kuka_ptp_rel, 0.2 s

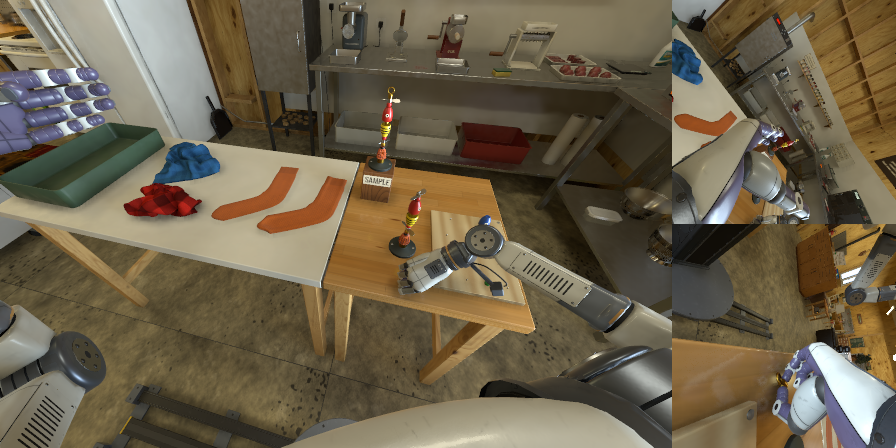R joints -11 62 -6 112 100 -62 -111, 402 -294 800, 46 17 -87, -34 94 1, 1, tips 18 34 106, 19 57 107, 6 43 68, -10 40 60, -21 40 55. L joints 48 21 17 119 83 -92 93, 479 182 1299, -4 -100 7, -98 6 20, 96, tips 15 12 123, 21 -106 124, 4 -106 125, -13 -107 122, -28 -104 102. Torso joints 675. Camera 127 -22 1387, 66 -19 -73, -27 -96 0

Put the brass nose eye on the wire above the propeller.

R: PTP_REL {A1 -0.54, A2 1.55, A3 0.81, A4 1.42, A5 0.83, A6 0.80, A7 1.58}
R: GRIP(0.1)
L: PTP_REL {A1 -0.12, A2 0.00, A3 0.11, A4 0.05, A5 0.07, A6 -0.01, A7 -0.07}
